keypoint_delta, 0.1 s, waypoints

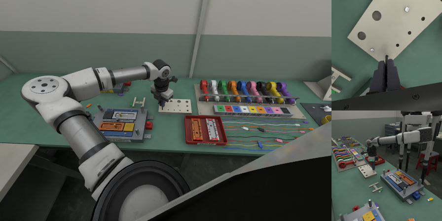R -20 517 448, 0 100 0, 79 0 -62, 4. Base. Head -22 52. Camera 586, 0 79 62, 100 0 0

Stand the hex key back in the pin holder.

R499499499484500516519499488 B500500500 E496496
